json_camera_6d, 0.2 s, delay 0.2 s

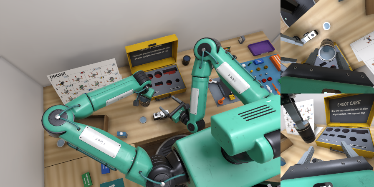R 161 58 990, -58 -49 65, 76 -62 21, 89. L 23 23 956, 9 39 91, -87 -42 27, 58. Base. Camera 1097, -8 -40 -91
{"right": {"position": [0.161, 0.058, 0.990], "rotation": [-0.296, -0.613, -0.732, 0.756, -0.619, 0.213], "gripper": 0.089}, "left": {"position": [0.023, 0.023, 0.956], "rotation": [-0.492, 0.816, -0.305, -0.866, -0.423, 0.265], "gripper": 0.058}, "base": [0.000, 0.000, 0.000]}

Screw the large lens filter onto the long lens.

{"right": {"position": [0.156, 0.066, 0.992], "rotation": [-0.296, -0.612, -0.733, 0.756, -0.619, 0.211], "gripper": 0.089}, "left": {"position": [0.049, 0.009, 0.938], "rotation": [0.375, 0.840, -0.391, -0.924, 0.375, -0.081], "gripper": 0.048}, "base": [0.000, 0.000, 0.000]}
